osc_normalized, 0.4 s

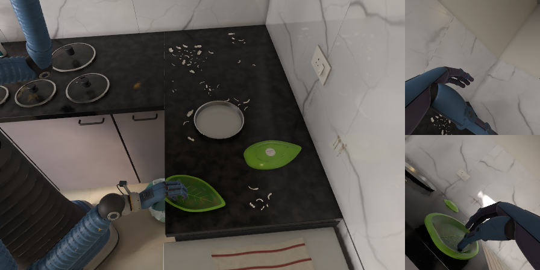R 465 -628 951, 57 -35 -74, 63 -39 67, 32, tips 15 18 144, 23 66 142, 6 65 142, -10 67 137. L 726 -69 1509, 61 -78 -15, -79 -60 -14, 116, tips 15 27 139, 23 -111 142, 6 -111 142, -11 -112 137. Camera 195 -1000 1895, 45 40 -80, 64 -77 -2

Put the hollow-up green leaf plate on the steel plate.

[-0.278, -0.155, 0.002, 0.000, 0.000, 0.000, 0.43, -0.004, -0.008, -0.002, 0.000, 0.000, 0.000, 0.000, 0.000, 0.000, 0.000, 0.000, 0.000, 0.002, 0.001, -0.001, 0.000, 0.000, 0.000, -1.00, 0.000, 0.000, 0.000, 0.000, 0.000, 0.000, 0.000, 0.000, 0.000, 0.000, 0.000, 0.000]
